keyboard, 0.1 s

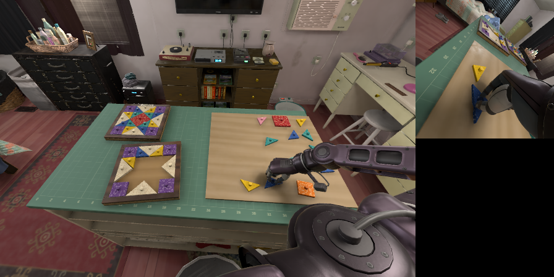R 238 541 286, 0 100 0, -95 0 33, 2, tips 13 29 105, 13 49 106, 5 37 61, -8 34 55, -18 33 50. Base. Head -28 48. Camera 1422, 0 74 67, 100 0 0

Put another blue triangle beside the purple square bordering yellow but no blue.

> r2 x1
